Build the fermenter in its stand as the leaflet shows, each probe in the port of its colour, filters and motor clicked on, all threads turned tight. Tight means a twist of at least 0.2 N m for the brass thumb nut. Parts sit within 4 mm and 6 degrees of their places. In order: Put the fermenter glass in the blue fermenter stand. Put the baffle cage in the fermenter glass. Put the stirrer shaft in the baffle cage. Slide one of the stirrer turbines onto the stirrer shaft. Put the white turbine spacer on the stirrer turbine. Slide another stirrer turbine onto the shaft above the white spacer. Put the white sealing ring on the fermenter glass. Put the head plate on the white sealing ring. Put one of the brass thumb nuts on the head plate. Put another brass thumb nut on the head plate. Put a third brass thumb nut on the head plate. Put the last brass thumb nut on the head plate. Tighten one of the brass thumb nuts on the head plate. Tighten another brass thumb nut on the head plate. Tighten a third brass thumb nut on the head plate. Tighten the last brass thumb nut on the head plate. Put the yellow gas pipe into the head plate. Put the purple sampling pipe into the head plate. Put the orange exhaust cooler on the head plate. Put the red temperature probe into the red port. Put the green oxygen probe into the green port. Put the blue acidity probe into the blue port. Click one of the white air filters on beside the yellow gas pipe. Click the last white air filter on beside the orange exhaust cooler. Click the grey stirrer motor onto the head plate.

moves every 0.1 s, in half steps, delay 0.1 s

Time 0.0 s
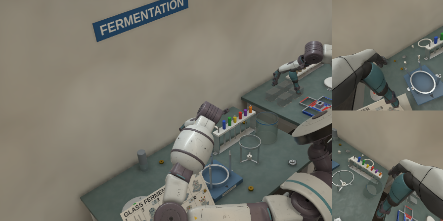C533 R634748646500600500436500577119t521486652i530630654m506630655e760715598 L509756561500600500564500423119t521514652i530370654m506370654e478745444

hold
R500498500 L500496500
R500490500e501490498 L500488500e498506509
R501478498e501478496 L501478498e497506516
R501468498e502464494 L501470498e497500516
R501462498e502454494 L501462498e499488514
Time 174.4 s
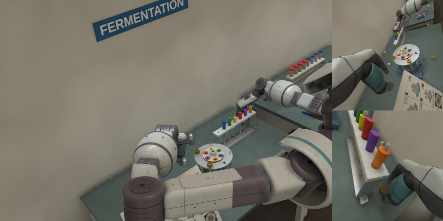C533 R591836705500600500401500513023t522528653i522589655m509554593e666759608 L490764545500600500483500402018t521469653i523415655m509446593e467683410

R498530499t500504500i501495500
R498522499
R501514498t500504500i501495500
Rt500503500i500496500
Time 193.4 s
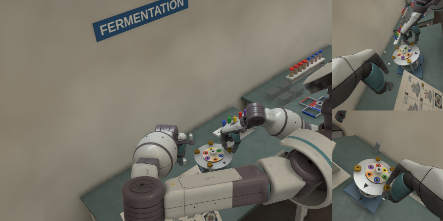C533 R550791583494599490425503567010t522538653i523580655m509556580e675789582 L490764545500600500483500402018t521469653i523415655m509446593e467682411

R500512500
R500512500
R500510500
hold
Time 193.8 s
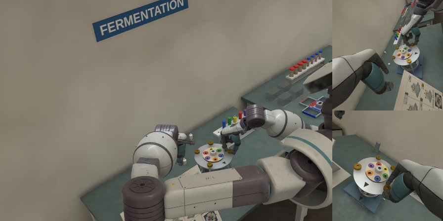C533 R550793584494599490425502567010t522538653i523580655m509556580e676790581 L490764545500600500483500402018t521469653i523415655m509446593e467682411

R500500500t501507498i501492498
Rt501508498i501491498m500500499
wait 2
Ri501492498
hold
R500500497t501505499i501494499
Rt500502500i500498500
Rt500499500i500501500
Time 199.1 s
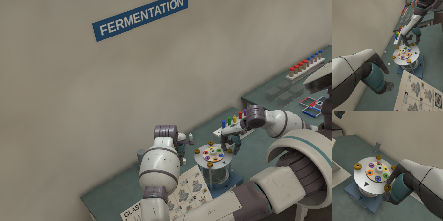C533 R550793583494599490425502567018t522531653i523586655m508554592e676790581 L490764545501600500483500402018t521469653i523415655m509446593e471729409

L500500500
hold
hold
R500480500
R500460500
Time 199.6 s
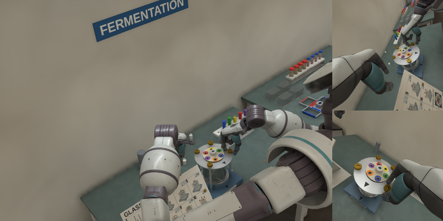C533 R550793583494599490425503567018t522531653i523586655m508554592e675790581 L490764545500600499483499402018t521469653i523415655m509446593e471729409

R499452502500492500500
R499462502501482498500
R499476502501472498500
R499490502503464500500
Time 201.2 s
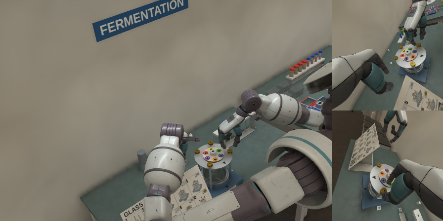C533 R549785584501600495402500482018t522531653i523586655m508554592e677774597 L494769554501600500500500400018t521469653i523415655m509446593e471737420

R500502500502460501500 L527532566502464501500
R500502500502462501500 L527532566503462502500
R500500500500462503500 L527532566503462502500
R500502500500462503500 L529532568502462501500
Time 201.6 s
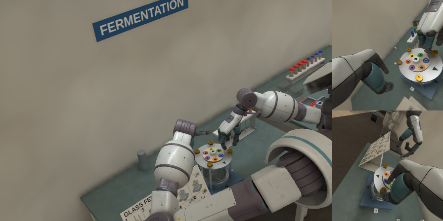C533 R549785584501600497411500455018t522531653i523586655m508554592e675771599 L500775568501600501526500403018t521469653i523415655m509446593e474748436

R499502502502462501500 L527534566502464501500
R500502500500462500500 L528534565500464503500
R500502500500462500500 L524532557500468503500
R500500500500462503500 L522530547500472503500
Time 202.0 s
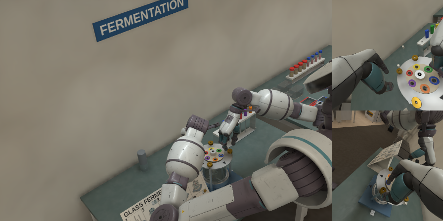C533 R550786584501600498426499433018t522531653i523586655m508554592e670769601 L505782581500600501549501413018t521469653i523415655m509446593e480757453

R500500500500466503500 L514528534500480503500
R500502497500470500500 L509528522502486501500
R500506500500480500500 L506528512
R498512499500488500500 L504530508
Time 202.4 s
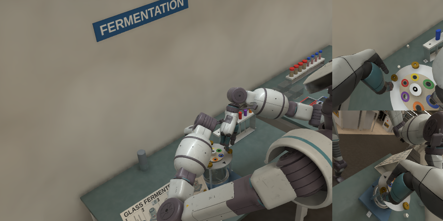C533 R549786584499600499444498417018t522531653i523586655m508554592e666768602 L508788587500600501560501420018t521469653i523415655m509446593e484762460

R500524500500494500500 L501526506
R500528500 L500522503
R500530500 L502514501
R500526500
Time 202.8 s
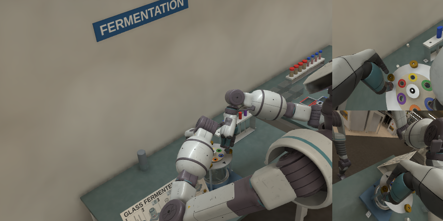C533 R549790584499600499447498415018t522531653i523586655m508554592e666770601 L508793588499600501560501420018t521469653i523415655m509446593e485764460

R500516500
hold
hold
hold
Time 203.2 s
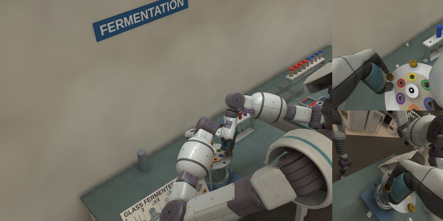C533 R549793584499600499447498415018t522531653i523586655m508554592e666770600 L508793588499600502560502420018t521469653i523415655m509446593e485764460

R500500500500508500500t500504500i500496500 L503502500499508502500t500497500i500504500
R500502500500522500500t500505500i501494500 L506504502499520502500t500495500i500505500
R501502498500552500500t500505500 L506504502500552500500i500506500
R504500498500582500500t500504499i500495499 L502502501500582500500t500496500e461454455
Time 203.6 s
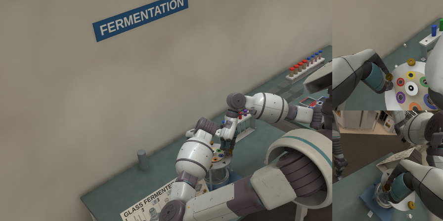C533 R549794584499600499433499426012t522535653i524581655m508554592e670772599 L509794589499600501546501411012t521465653i523418655m509446593e483762457

R503498500502594501500t501517495i502483495m500500498 L497500498501594498500t501492498i502511497m500500498
R501498498502590501500t503528490i505471489m500499496 L497498500500592497500t502480493i504523492m500500496
R500498500500586503500t504531488i506468487e535536461 L499498502500588497500t502480493i504525491
R501498498500584503500t504530489i505469488m500500496 L502498501500586497500t502483494i504523492m500500496e479452511
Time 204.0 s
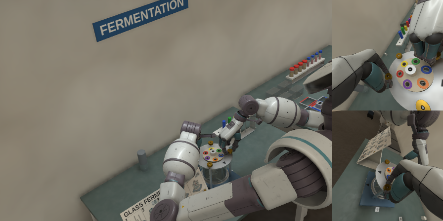C533 R549794584499600499402499480007t520538652i528578655m508554589e681778593 L509794589498600501484501401007t522461652i523420655m509446590e476752453

R502498497502584501500t505528490i500472489m500500496 L501496498501584496500t503475491i505530489m500500496
R501498496503586500500t508525492i495475490m500500496 L501496498500584497500t504472489i506532487m500500496
R501498498504586501500t510520494i497480493m500500496 L501496498498586496500t504471489i506533487m500500496
R503498500504590501500t506516495i503485495m500500496 L503496500497592498500t504473491i506532488m500500496
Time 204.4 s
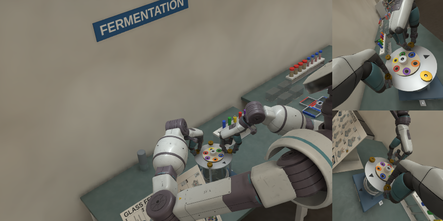C533 R550794584499600500408499539008t522538653i523578655m508554584e679787584 L509794589500600502431501427006t521460652i523420655m509446585e475747460

R501500498503596500500t503511497i501490497 L503496500498598499500t504477492i505528490
R500498497503568500500t499505499i500495499m501500500 L504494498498570499500t503489497i499513496m500500501
R500498497503522500500t498500500i499500500m500500502 L501490496498522499500t504500500i493498500
R501496498501468498500 L500492497497466500500t504499500i497497500m500500502e489494471
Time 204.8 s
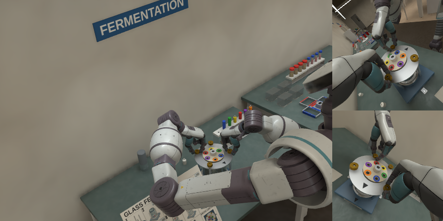C533 R550793584498600501434498575010t522536653i523579655m509554583e669795575 L509794589502600502406502465008t518462652i524420655m509446584e478746472

R501492498501426498500t499500500i500500499 L500498497497424500500t503500500e480498431
R502492501501406498500i500500499m500500501 L500502497499406502500i499500499
R500496503500404500500t500499500i500501500 L500504497502404501500t501501499i499499499e499530423
R499498502497408500500t500497500i500502500 L501500498503408500500e526572440
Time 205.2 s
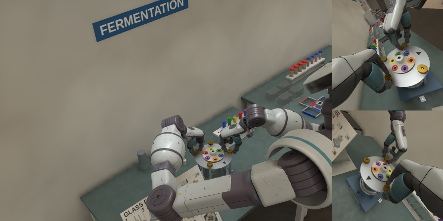C533 R550792584499600502404499527011t521536653i523581655m509554584e679785586 L509793589500600500440500420010t520462652i523417655m509446585e475747459

R499498502496408502500e519448547 L501504498503408500500e547598455
R499500502496408502500 L500504497502408501500e545584471
R499498504497406500500m500500503 L498500499503406502500t502499501i501505499m500500507
R499498502496406499500m500501504 L498498499503404502500t502490499i502513497m500500504
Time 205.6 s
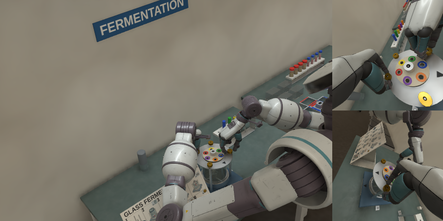C533 R550792584499600501407499464015t521533653i523583655m509554585e680775596 L509794589501600501500501400011t521463651i523417654m509446586e483763453

R499502502496402499500m500501505e436470531 L500496500502400504500t503481495i504522494m500500499
R497506500497404500500t500502500m500501506 L501494498500402503500t503477492i504526491
R497506500497438500500t500505500i500496500m500500505 L501496498500438503500t505462483i507539482m500500496
R498500499498488499500 L500498500500486503500i507539482m500500496
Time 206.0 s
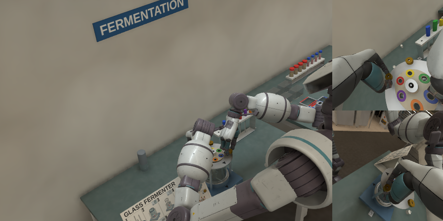C533 R549793584498600499443498418013t521535653i523582655m509554592e668770601 L509794589500600501556501417006t521460652i523421654m509446585e491772459

R501500498500542497500t500499500i500499500 L498500499500542503500t507459481i508540481m500500496
R502500497501580498500t501508498i501493498m500500499 L500500500500580503500i508539482m500500496
R502500497500596500500t502519495i503483495m500499496 L502500501500596500500t507465485i506535485m500499497
R503500500500596503500t503528490i504473490e558534464 L502500501500596497500t506467487i506534486
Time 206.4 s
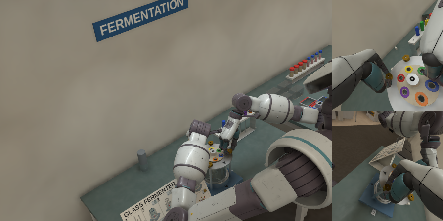C533 R549794584500600500413500451009t520538653i524579654m509554591e677773598 L509794589498600501515501401005t519459651i524421654m509445580e485766454

R503500500500594503500t506537485i507465485m500500496 L502500501500594497500t506471489i505531488m500499498
R501498498500592503500t505535486i506468486m500500496 L503500500500594497500t508475491i502528490
R501498498503592502500t505533487i506468487m500500496 L503498500498594496500t508480493i502523492
R501498498503592502500t505530489i505471489m500500496 L503498500498594496500t507482494i503521493
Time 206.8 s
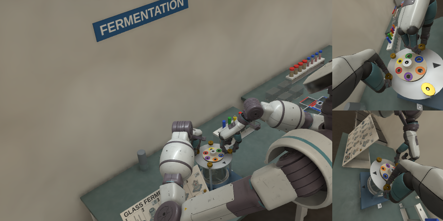C533 R550794584499600500401499514007t520539652i523578654m509554586e682781590 L508794589499600502452501412006t520459651i523420654m509444578e480757456

R501498498502596501500t504526491i504475491m500500496 L504500501498596496500t506485495i503519494
R500500497503600500500t504523493i504478493m500500496 L504500498497600498500t505484495
R500498497503588500500t502515496i502486496m500500498 L505498496497588498500t503489497i502513496
Rt500504499i500497499m500500502 L505494496t501497499i501503499
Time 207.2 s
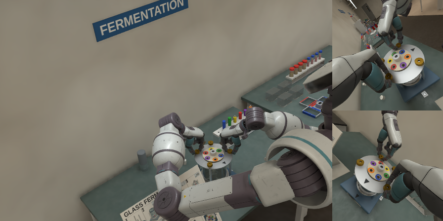C533 R550793584498600500430499571008t520538653i524578654m509554581e671793578 L509794590501600502408502460007t520460652i523420654m509444578e481753472

R500498497503496500500t500500499i499500500 L504494495497496500500t500499500i500499500
R501494498504444498500t501500500i500501500 L502498494497444500500t501500500
R500492500501412498500i500501500 L502502494499412502500t501500500i500499500
R500492503500402500500t501500500 L502504494500402500500t501500500
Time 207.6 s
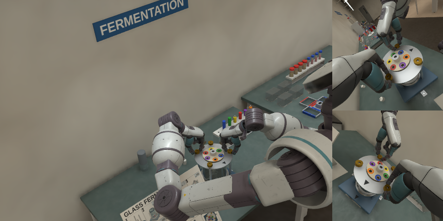C533 R550793583499600502413499550011t521536653i523581655m509554584e676788583 L509794589500600500423500437010t520462652i523417655m509444578e480755465

R500496503497404500500t500499499i500501499 L501502498503404500500t501501500i500499500e509540429
R500498503497406500500 L500502500503406500500e536574450
R498500503497406500500i500501500 L500504497503406500500e547580465
R499500502496406502500t500498501i499504501m500500504e484458541 L500502497502404501500i500501500
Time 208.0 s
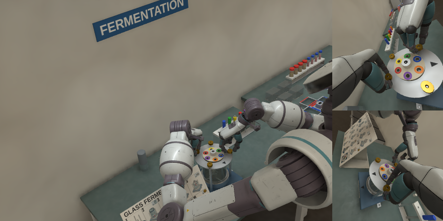C533 R550793583499600501401500486013t521535652i523582654m509554584e682776594 L509794589501600501478501403011t521463652i523416655m509444578e485766454

R499496502496404502500t501499501i500502501m499500509 L501498498503402502500
R499502502497400500500t502509499i501492499m500500505 L501498498502398504500
R498506503498396499500t501502500i500498500m500501504 L501494498500396503500t500502500i500499500m500501503
R496506502497424498500t501512497i501488497m500501500 L502494501502424501500t501500501m500501515
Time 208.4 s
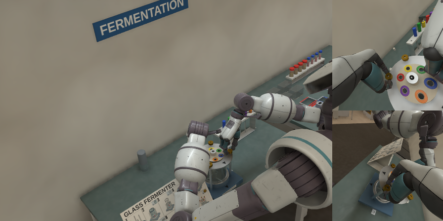C533 R550793584499600500433499426010t522537653i523581654m509554591e672769601 L509793588500600501545501411011t521463652i523416655m509445579e494776458

R497502500496472499500t502527490i504473490m500500497 L502502501500472503500t501497500i500506499m500501513
R498500499498528499500t504542481i508459481 L500506500500526503500t502482495i503520494m500500506
R501500498500570500500m500500496 L501502498499570502500t504467487i506534487m500500497
R501500498502594501500t505541481i508460481m500500496e569528470 L500500500500594500500t506458481i508540481
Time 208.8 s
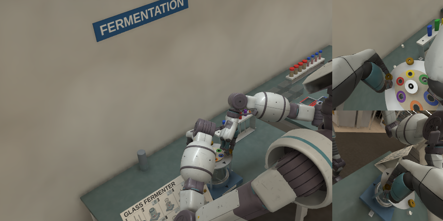C533 R549794584500600499426499432006t520539652i524578654m509554588e674770601 L509794589499600501537501407006t521460652i524420654m509446589e493775457

R501500498502600501500t506540482i507462482m500500496 L499500502500602497500t505461482m500500496
R501500498502598501500t507535486i506468486m500500496 L500498500500600497500t506460482i507541481m500500496
R500500500500596503500t507530489i504472489m500500496e523544457 L500498500500598497500t507461483i508540482m500500496
R500500500500594503500t507524492i504478493m500500496 L500498500500596497500t507465485i507537484m500500496e483468535
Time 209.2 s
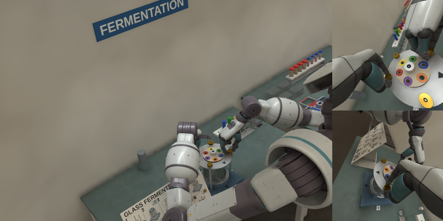C533 R550793584499600500400499495007t519539652i523578654m509554582e683777593 L509794589499600501469501405005t520459652i523420654m509446584e484764455

R500500500502596501500t505521493i503482494 L500498500498598496500t506469487i506533486m500500496
R500500500503598500500t504518495i502484495m500501498 L502498501498600496500t505475491i505528490
R500500497503602500500t504517495i502485495 L502498501498602496500t505480493i503524492m500499497
R500500497503590500500t502512497i501490497 L503498500498590499500t505487496i501515495m500499499
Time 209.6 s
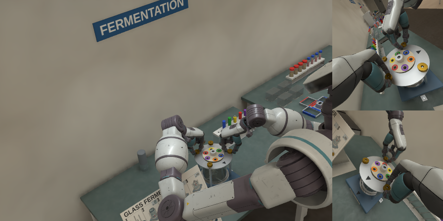C533 R550793584498600500420499560008t521538653i523579654m509555579e675789582 L509794589501600502415502447006t519459652i524420654m509446580e484759468

R500500497503546500500t500503499i501498499m500499500 L503494500498546499500t501496499i501504499m500500501
R500498500502494497500t500501500i501501500m500499501 L502494497497494500500t500499500i502500500
R500496500502444497500t500500499i500501500 L501498496497444500500t500499499i501499500
R500492500501412498500i500501500 L501500496499412502500t500499499i500499500
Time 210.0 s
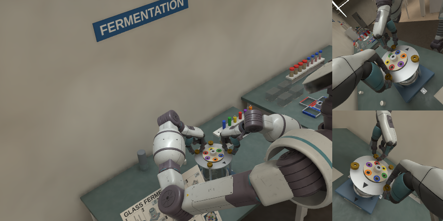C533 R550793584499600501423498564011t521536653i524580654m509554580e673790581 L509793589501600500413501451009t518461652i525418654m509446581e484759470

R502494501500400500500t500500499i500501500 L500502497500400500500t501500500i500499500
R500498503497402500500i500501500 L498502499503402500500t501501500i500499500
R498502503497404500500t500499500 L498502499504402501500
R498500503497404500500 L500500500504402501500
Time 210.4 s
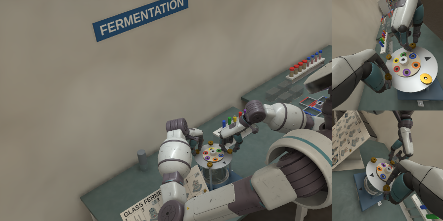C533 R550793583499600502400499502012t521536652i524582654m509554580e682778593 L509794589500600500463500407011t519462652i525416655m509446581e484763456

R499498502497402500500t501497501i499503500m500500513 L501498498504402501500
R499498502496400499500t501504500i500497500m500500511e459462537 L501498498503402502500
R498502503496398499500t502511498i501490498m500501505 L503498500503398502500t500501500i499500500m500500502
R496506502496398499500t500498501i499502501m499500500 L502492501503396502500
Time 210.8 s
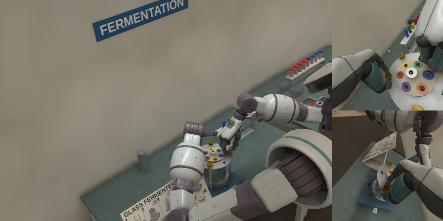C533 R550793584499600500422499438010t522537652i523580654m509554590e676769600 L509794588500600501530501404011t519462652i525416655m509446581e490772455

R497506500497424500500t500499500i500501500m500500503 L502492501503422502500t500502500m500500502
R497502500498462499500t500506499i501494499m500500501 Lt501503501m500500504
R500500500t500497500i500501500m500501502 L500496500500490503500t501504501i499500500m500500506
R500498497498498499500t499495501 L501496498t502503501m499500507
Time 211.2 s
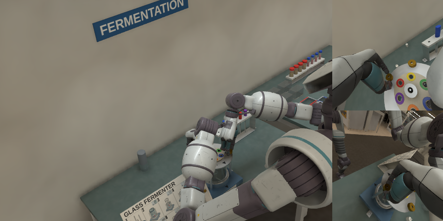C533 R549794584499600499447499415011t522537653i523581654m509554591e668767603 L509793589499600501560502420014t520466653i524416655m509446586e495777461

Ri499503501m500500502 Li499501500m499500506
Lm500500503
Rt500499500 Lm500500502
Rt500501500i500499500
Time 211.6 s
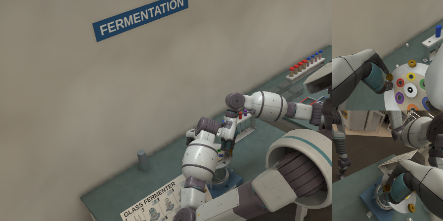C533 R549793584499600499447498415017t521532653i523584655m509554593e668767603 L509793588498600501560502420015t521467653i523416655m509446592e495777461

R502500501 L500500500
hold
hold
R499500502
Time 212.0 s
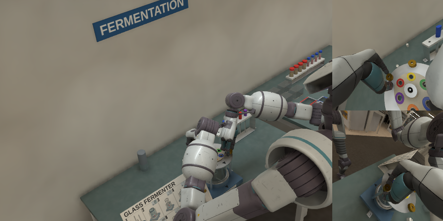C533 R549793584499600499447498415015t521533653i523584655m509554593e668767603 L509793588498600501560502420015t521467653i523416655m508446592e495777461

L499502502
R500500500500502500500t500503500i501495500 L499502502500502500500t500498500i500501500
R498500499500508500500i501496499 L502504501501508498500t500496500i500504500
R500500500500526500500t501515497i502484496m500500498 L502504501501526498500t500496500
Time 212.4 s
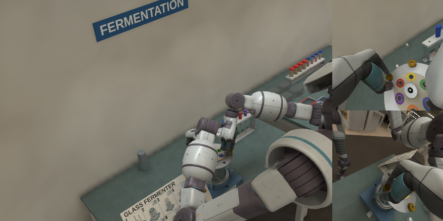C533 R549793584499600498445498416012t522535653i523581655m509554593e668767603 L509793589499600501558502419013t521465653i523417655m508446592e495777461

R501500498500558500500t502525492i504475491m500499496 L500504503498560499500i500504500
R503500500502586501500t502523492 L499500502500586500500t501494498i501507498
R503500500502598501500m500500496 L497498500501596498500t502478493i503522493m500500497
R501498498502598501500t504520493i503479493m500500496e553534467 L497498500502596497500t504465486i506533486m500500496
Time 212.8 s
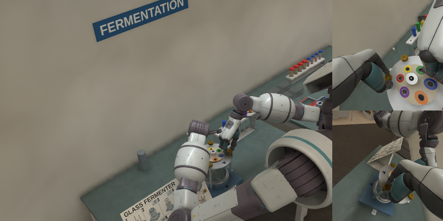C533 R549794584499600500411499455007t519538652i524578654m509554589e679770599 L509794589499600501511501401008t522462652i523420654m508446592e488769454

R501498498500596503500t505520494i503480493m500500496 L499498502501596496500t504465486i507535485m500500496
R501500498500594503500m500500496 L499498502500596497500m500500496
R501498498502594501500 L499496502500596497500t505468487i505533486m500500496
R501498498503594500500t505519494i502482494m500500496 L499496502500596497500t504470489i505530488m500500496
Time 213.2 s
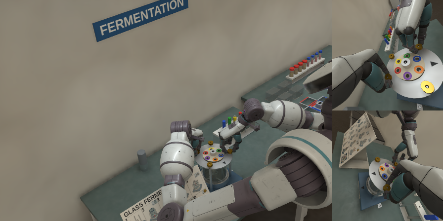C533 R550794584499600499402499519008t519538653i524578654m509554584e682779591 L509794589500600501447501415006t521461652i523421654m509446586e482761458

R500500497503598500500m500500496 L500496503500598497500t504474491i505526490m500500496
R500500497503602500500t505518495i502483495 L500496503500600497500t503478493i504523493
R500498497503574500500t502509498i501492498m500500501 L500494503498574499500t502489497i502511497m500500499
R500498497503528500500t500501500i501500500 L502492501498528499500t500499500i499500500m500500502
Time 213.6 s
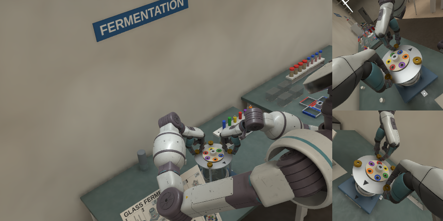C533 R550794584499600500433499574009t519537653i523578654m509554580e671791580 L509794590502600502407502463007t521462653i524421655m509446582e483756473

R500496497503472500500t501500500i500501500m500500502 L502494501497474500500t499500500
R500492497503428500500t501500500i500501500 L501498498497428500500t499500499i499499499
R502492501500406500500t501500500i500501500m500500501 L500502497500406500500t500500499
R500494503500404500500t500499499 L499502494503402500500i500499500
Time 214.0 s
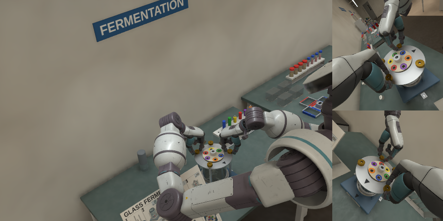C533 R549793583499600502410498543012t520535653i524580655m509554582e678784587 L509794590501600500428501431011t520464652i523419654m509446584e482759464

R500498503497404500500i500501499 L500502497503404500500t501501500i500499500e514542433
R499500502497404500500 L498502499502406501500i500499500e533558454
R499500504494404501500e495452542 L501504498502404501500
R498498503494404501500 L501500498502402501500
